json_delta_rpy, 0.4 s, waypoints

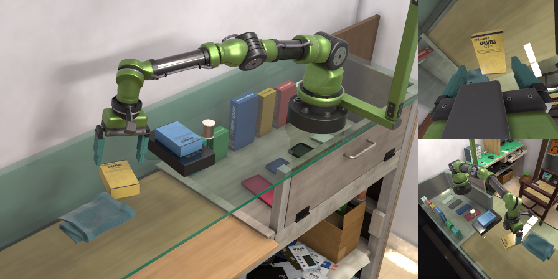R 628 -126 79, 13 -5 -99, -91 39 -14, 94. Camera 1499 947 1014, -63 -57 -54, -70 72 6

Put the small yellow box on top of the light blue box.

{"arm": {"position": {"x": 0.0, "y": 0.0, "z": -46.4}}}
